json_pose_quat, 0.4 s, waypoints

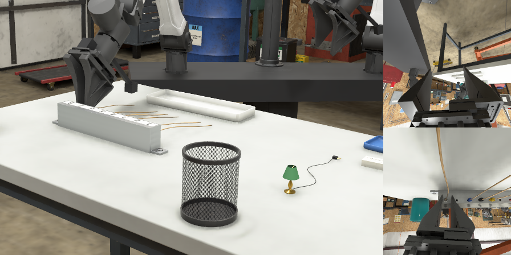R 567 -542 30, 58 -48 -66, 70 71 9, 20. L 270 68 109, 4 -62 -78, 97 21 -13, 75. Camera 1857 -494 389, -95 13 -30, 13 99 3
{"right": {"position": [0.567, -0.542, 0.030], "rotation": [0.396, 0.362, 0.835, -0.118], "gripper": 0.020}, "left": {"position": [0.270, 0.068, 0.109], "rotation": [0.216, 0.575, 0.748, -0.250], "gripper": 0.075}}

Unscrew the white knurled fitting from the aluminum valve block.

{"right": {"position": [0.566, -0.543, 0.024], "rotation": [0.466, 0.451, 0.751, 0.126]}}
